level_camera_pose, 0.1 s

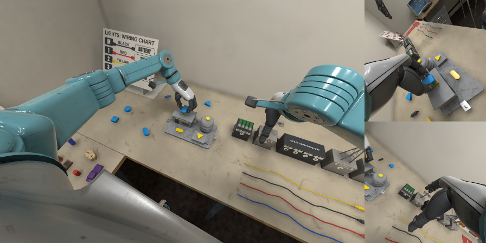R 241 349 269, 0 100 0, 48 0 88, 96, tips 15 -12 123, 21 106 124, 4 106 125. L 12 512 481, 0 100 0, -90 0 45, 19, tips 15 -30 124, 21 -63 125, 4 -64 125. Base. Head 29 52. Camera 611, 0 78 62, 100 0 0
R560587317500600500548500588096t500500500i500500500m500500500 L503628370500600500410500545019t500500500i500500500m500500500 B500500500 E500500

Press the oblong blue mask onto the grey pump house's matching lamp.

L499628367500600500409500541004t501487497i500509497m500504499 B509508484
